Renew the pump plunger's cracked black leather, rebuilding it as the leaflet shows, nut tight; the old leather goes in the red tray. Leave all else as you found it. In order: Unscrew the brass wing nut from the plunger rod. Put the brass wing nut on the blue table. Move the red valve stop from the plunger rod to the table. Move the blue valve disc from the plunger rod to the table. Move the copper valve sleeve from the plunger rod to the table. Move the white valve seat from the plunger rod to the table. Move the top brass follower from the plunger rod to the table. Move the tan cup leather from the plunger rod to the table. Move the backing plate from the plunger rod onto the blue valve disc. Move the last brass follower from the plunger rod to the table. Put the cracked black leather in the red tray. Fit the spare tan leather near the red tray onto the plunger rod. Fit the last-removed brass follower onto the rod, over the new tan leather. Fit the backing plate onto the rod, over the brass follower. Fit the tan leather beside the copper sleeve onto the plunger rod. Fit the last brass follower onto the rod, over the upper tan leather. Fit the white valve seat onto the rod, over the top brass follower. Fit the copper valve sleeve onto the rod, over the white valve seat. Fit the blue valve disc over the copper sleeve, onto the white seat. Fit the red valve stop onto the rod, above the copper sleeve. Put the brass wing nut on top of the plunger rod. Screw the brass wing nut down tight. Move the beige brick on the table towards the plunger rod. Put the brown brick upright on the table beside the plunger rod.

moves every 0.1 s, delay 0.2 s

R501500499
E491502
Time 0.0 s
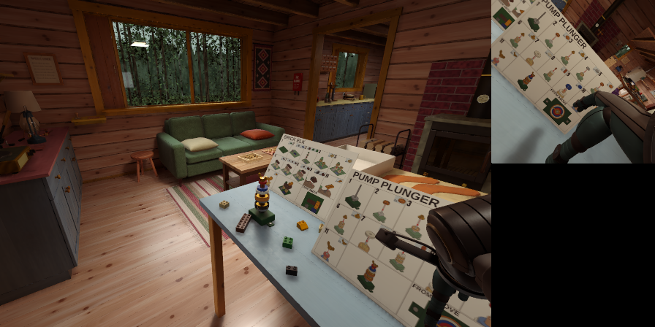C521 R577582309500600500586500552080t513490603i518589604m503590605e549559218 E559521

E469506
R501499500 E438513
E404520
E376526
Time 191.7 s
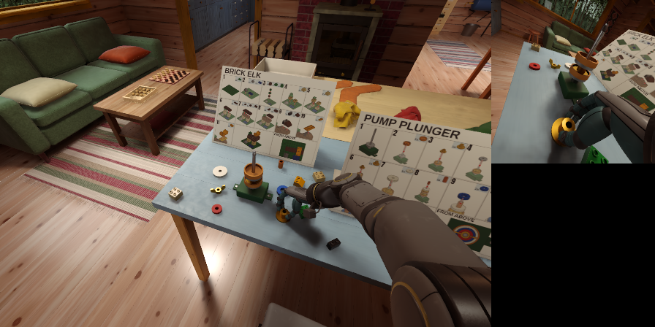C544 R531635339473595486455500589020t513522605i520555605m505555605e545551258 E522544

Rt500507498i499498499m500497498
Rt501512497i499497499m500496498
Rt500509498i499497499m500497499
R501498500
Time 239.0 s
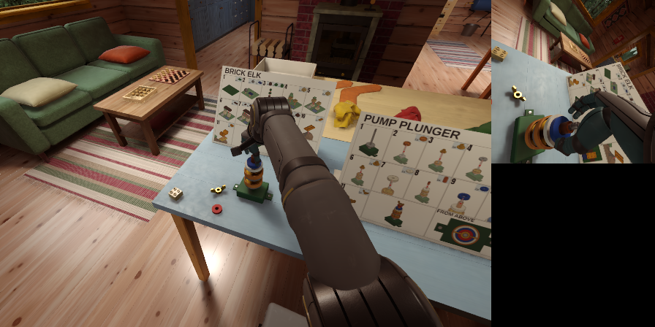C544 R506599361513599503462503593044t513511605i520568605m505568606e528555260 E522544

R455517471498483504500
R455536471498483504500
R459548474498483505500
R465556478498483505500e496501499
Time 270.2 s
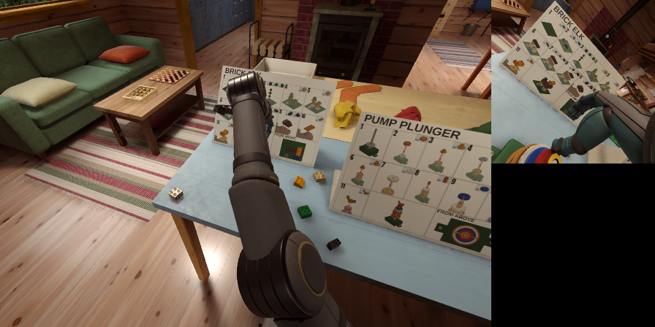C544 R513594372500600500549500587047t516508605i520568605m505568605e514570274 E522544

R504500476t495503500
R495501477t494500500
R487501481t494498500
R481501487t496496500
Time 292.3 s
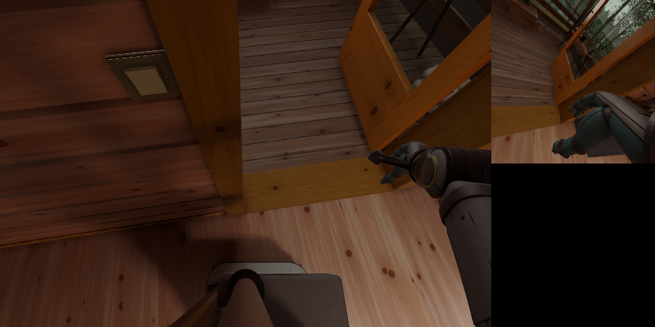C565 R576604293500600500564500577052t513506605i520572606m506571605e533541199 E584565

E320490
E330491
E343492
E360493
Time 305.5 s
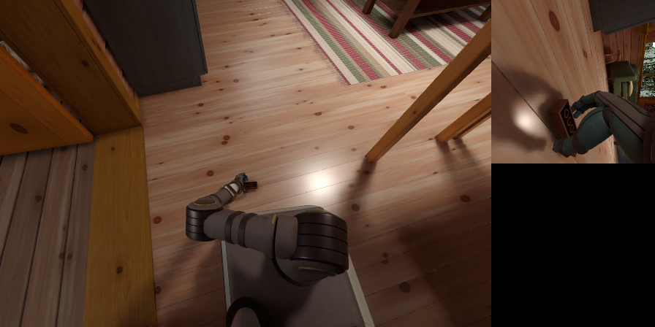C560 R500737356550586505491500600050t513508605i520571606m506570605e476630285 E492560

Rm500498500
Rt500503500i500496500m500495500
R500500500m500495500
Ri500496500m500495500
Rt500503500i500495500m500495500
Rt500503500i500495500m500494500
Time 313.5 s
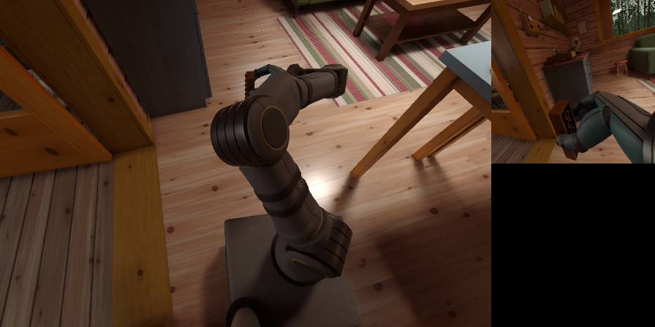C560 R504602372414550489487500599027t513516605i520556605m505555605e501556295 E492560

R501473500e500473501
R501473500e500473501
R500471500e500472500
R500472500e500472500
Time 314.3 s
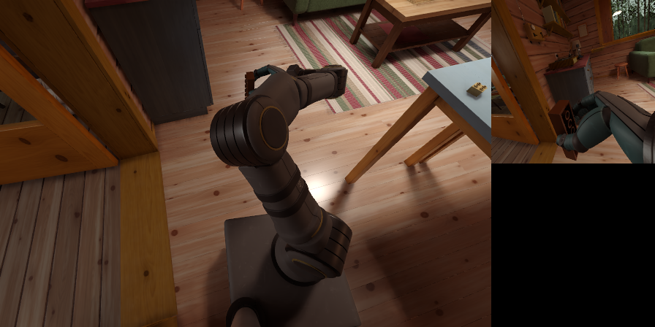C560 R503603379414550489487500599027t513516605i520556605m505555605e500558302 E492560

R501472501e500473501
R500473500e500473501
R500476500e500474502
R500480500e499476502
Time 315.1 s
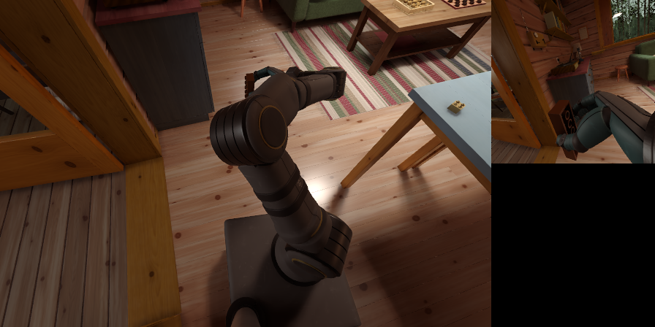C560 R507604374414550488486500599027t513516605i520556605m505555605e504558298 E492560

hold
hold
B500500499
B501499494
B502497486
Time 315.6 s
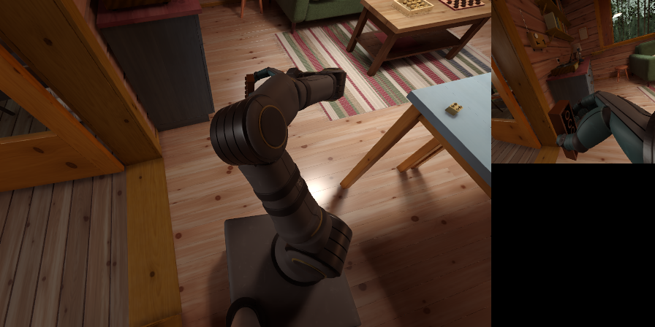C560 R504604371414550489487500599027t513516605i520556605m505555605e501557294 E492560

B502494477
R501499501 B503492469
B504491462
B505489455
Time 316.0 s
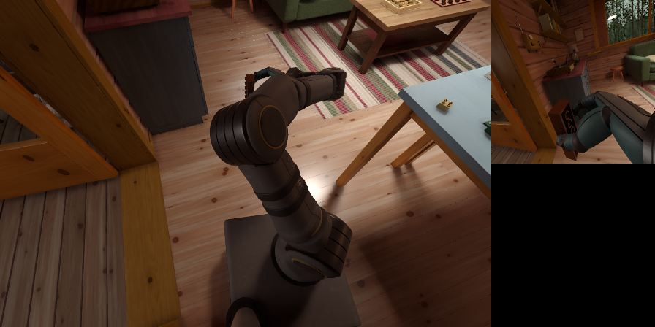C560 R506607374414550490488500599027t513516605i520556605m505555605e502560297 E492560

B505487448
B506486442
B507485436
B507483431
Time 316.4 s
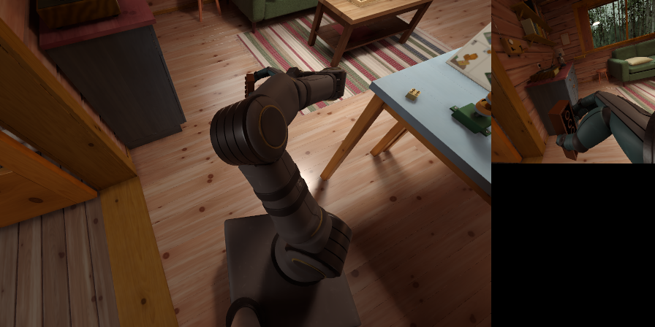C560 R508608374414550491489500599027t513516605i520556605m505555605e501562296 E492560

B507482426
B507481423
B508480419
B508479417
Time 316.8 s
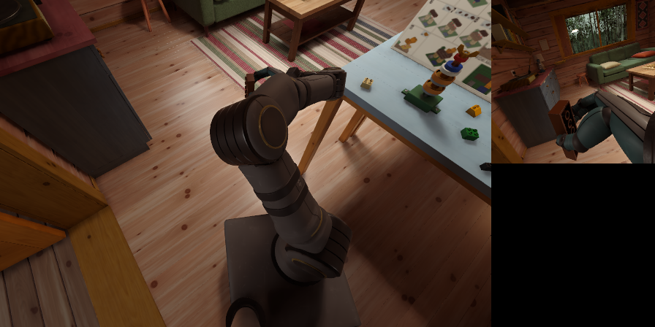C561 R509606373414550490488500599027t513516605i520556605m505555605e503560295 E492560

B508479415
B508479415
B508479414
B508480415
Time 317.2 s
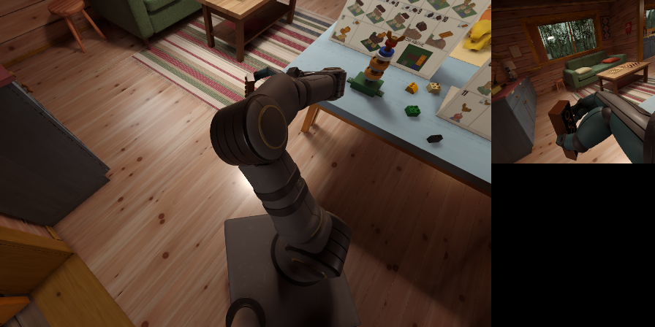C560 R507605374414550491489500599027t513516605i520556605m505555605e500559296 E492560

B508480417
B508480419
B508481422
B507482426
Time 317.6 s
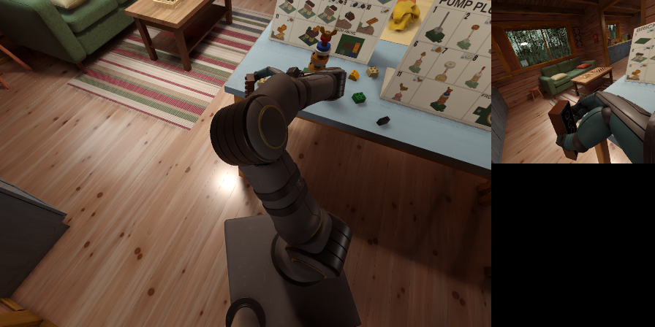C560 R509607376414550491490500599027t513516605i520556605m505555605e502560298 E492560

B507483431
B506484435
B506486441
B505487448
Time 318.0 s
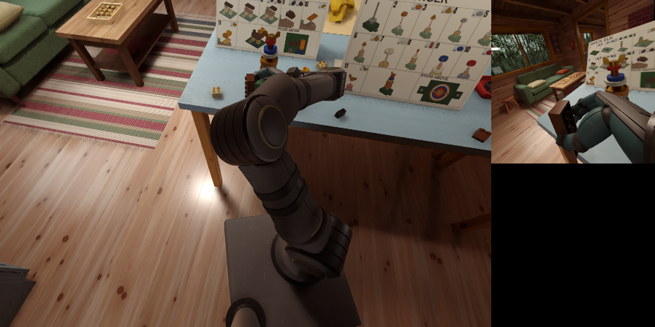C559 R505604376414550491489500599027t513516605i520556605m505555605e499558298 E492560

B505489455
B504491461
B503493469
B502494477
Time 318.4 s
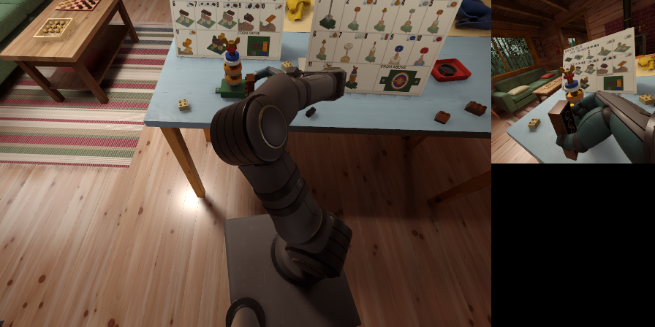C560 R507609372414550490489500599027t513516605i520556605m505555605e502563295 E492560

B502496485
B501498493
hold
hold
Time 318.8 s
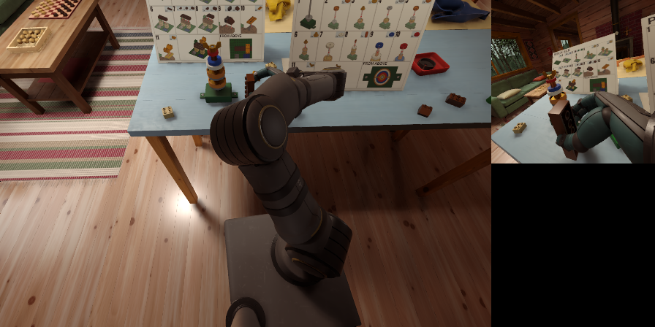C559 R508602374414550488486500599027t513516605i520556605m505555605e505556297 E492560

hold
hold
E501494
E504475
E508449
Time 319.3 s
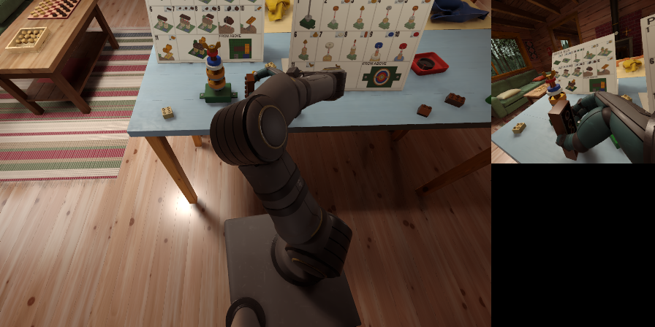C559 R507602374414550488486500599027t513516605i520556605m505555605e505555297 E492560

E511431
E511434
E507456
hold
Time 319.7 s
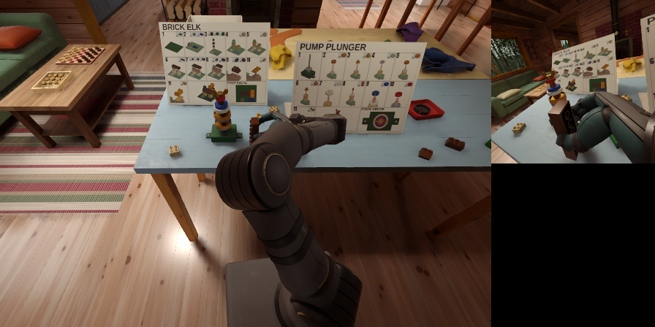C551 R505607372414550490488500599027t513516605i520556605m505555605e501561295 E494549

hold
hold
hold
hold
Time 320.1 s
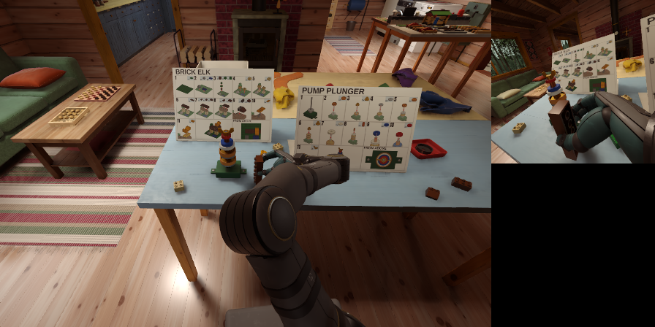C542 R510613370414550493491500600027t513516605i520556605m505555605e504566294 E495542

hold
R502508502
R504516503
R506525505501500500500
R506529505
R505529504
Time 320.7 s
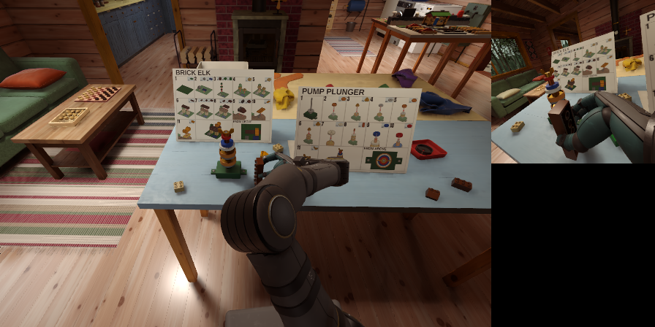C542 R511617371414550493491499600027t513516605i520556605m505555605e504568297 E495542

R503526502e499512514
R501520501
R501514500
hold
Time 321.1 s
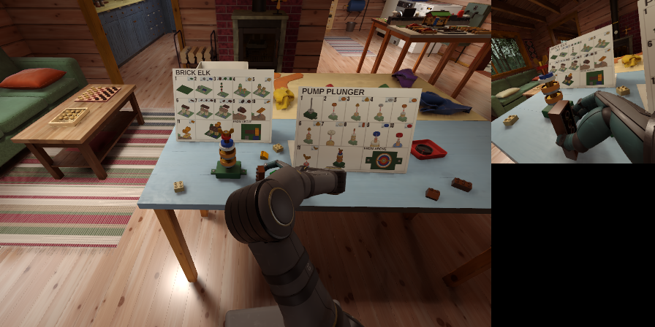C542 R512626372414550493491499600027t513516605i520556605m505555605e505571302 E495542

R501503500
hold
hold
hold
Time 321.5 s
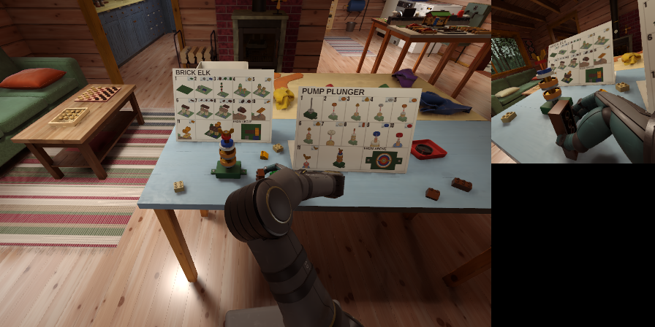C542 R512628372414550493491499600027t513516605i520556605m505555605e505572302 E495542

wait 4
R501500501e507493498
Re521482494
Re534472490
Re541470487
Re543473486
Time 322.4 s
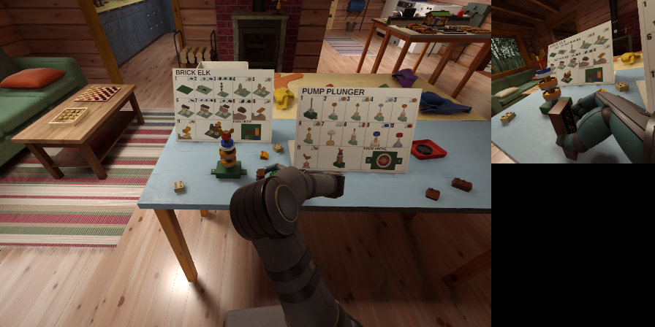C542 R512628372414550493491499600027t513516605i520556605m505555605e507570302 E495542

Re541478487
Re539482488
Re535486489
Re532489490
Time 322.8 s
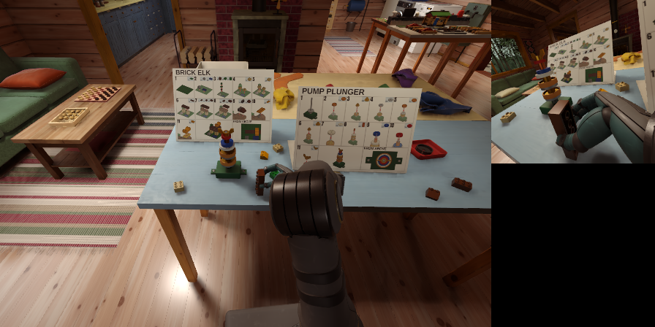C542 R512628372414550493491499600027t513516605i520556605m505555605e520561298 E495542

Re529492491
Re527494492
Re525496493
R500499500e520497494
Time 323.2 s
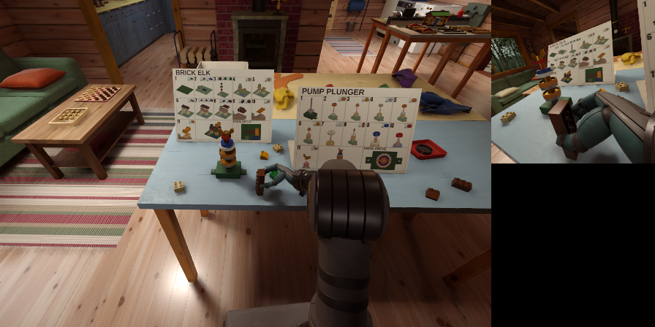C542 R512628372414550493491499600027t513516605i520556605m505555605e534557294 E495542

Re513498496
hold
hold
hold
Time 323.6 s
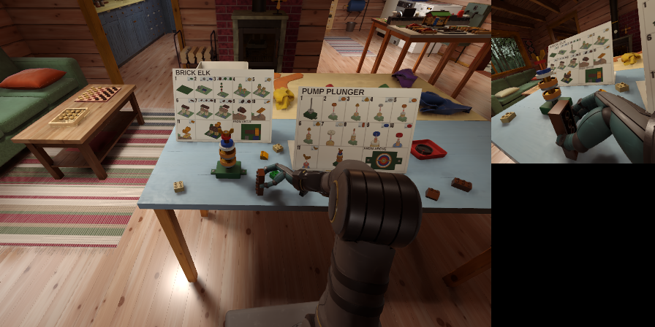C542 R512628372414550493491499600027t513516605i520556605m505555605e539556293 E495542

hold
Rt501509498i499496499m500496498
Rt500502500i500499500m500499500
Rt500499500i500501500m500501500
Rt500499500i500502500m500502500
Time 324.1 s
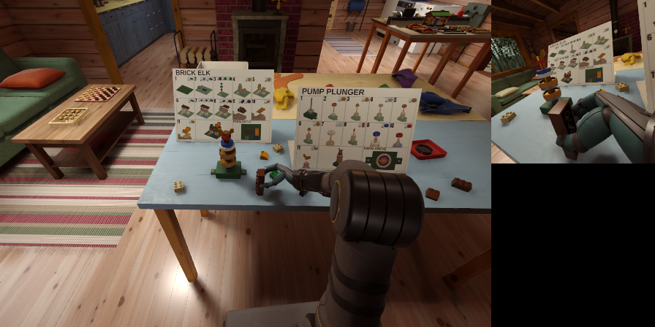C542 R512628372414550493491499600027t513516604i520556605m505555605e539556293 E495542

Rt500498500i500502500m500502500
Rt500498500i500503500m500503500
Rt500494500i500509500m500509500
Rt500490500i500514500m500514500
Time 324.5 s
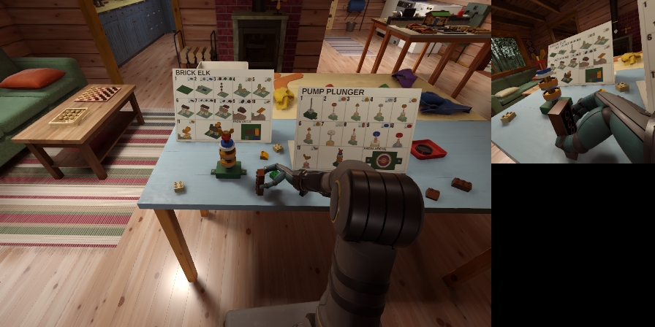C542 R512628372414550493491499600031t513513605i520558605m505558605e539556293 E495542

Rt500489500i500515500m500516500
Rt500493500
Rt500498500
Ri500502500
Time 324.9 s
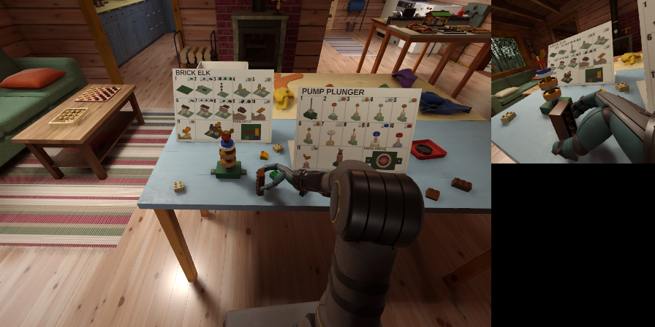C542 R512628372414550493491499600056t513504605i520572606m505572606e539556293 E495542

hold
Re508500498
Re514500496
Re519500495
Re521500495
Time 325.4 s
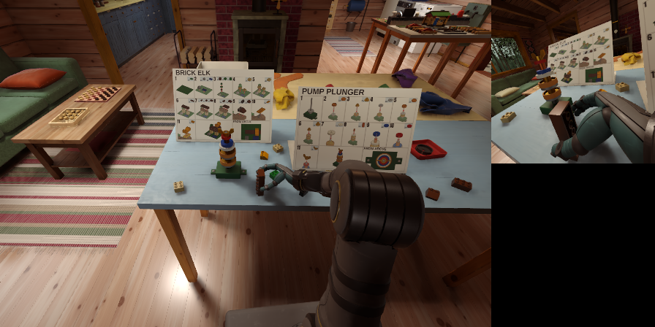C542 R512628372414550493491499600060t513503605i520575606m505576606e539556293 E495542

Re521500495
Re522501494
Re523503494
Re524504494
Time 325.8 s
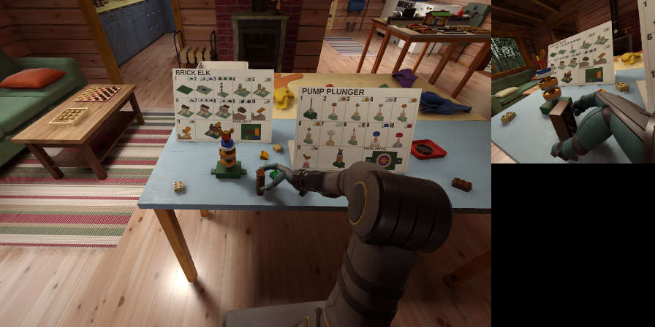C542 R512628372414550493491499600060t513503605i520575606m505576606e546556291 E495542

Re526505494
Re528506494
Re531509493
Re534511492
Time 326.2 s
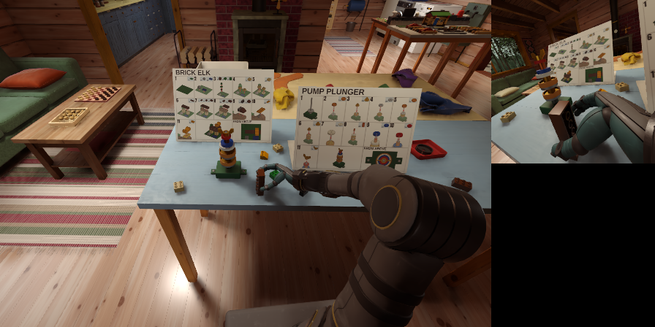C542 R512628372414550493491499600060t513503605i520575606m505576606e554557289 E495542

Re536515492
Re538518492
Re538521492
R504495500502499497500e525513491
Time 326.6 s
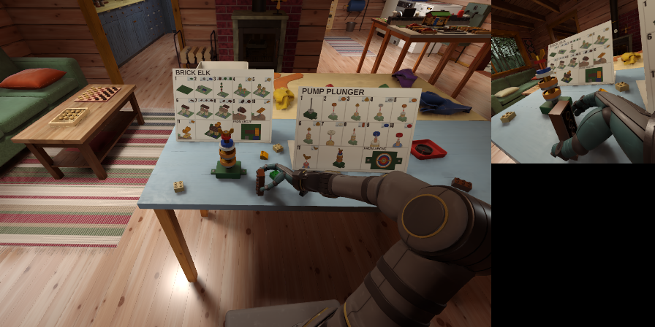C542 R512628372414550493491499600060t513503605i520575606m505576606e564561287 E495542

R510492499503499494500e507500488
R514487498506499490500e493489485
R517484499508500488500
R518480500511501487500
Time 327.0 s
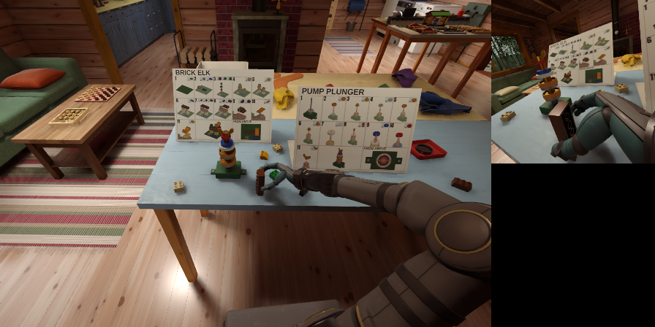C542 R513627372415553493491498600060t513503605i520575606m505576606e573565284 E495542

R518477501513501487500
R515475500514502486500
R511476499515502486500e482487475
R504479499515504485500e485489475
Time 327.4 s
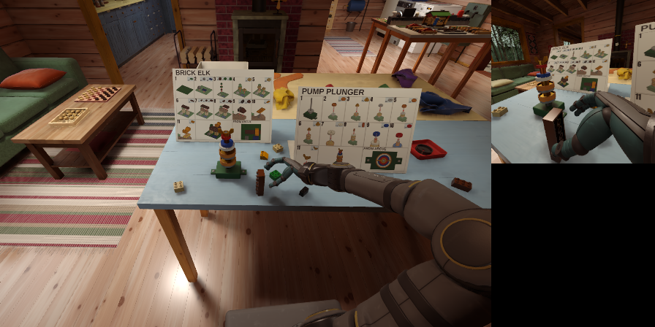C542 R519621372423564500490488599060t513503605i520575606m505576606e568560278 E495542

R499483498515504485500
R494486498515505484500
R492488497515506484500
R490489497514507483500
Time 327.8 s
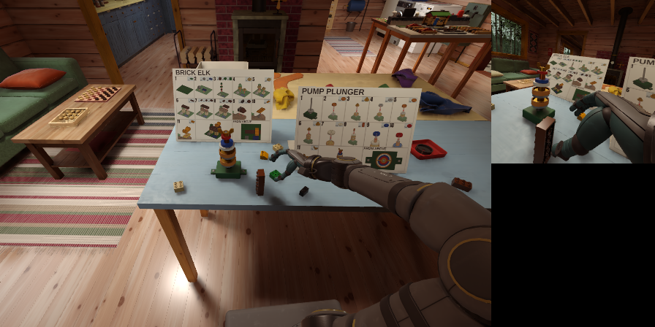C542 R522614372437576517490471595060t513503605i520575606m505576606e563555268 E495542

R489489497514508483500
R487489497512509483500
R486490496511509483500
R485492497510510482500
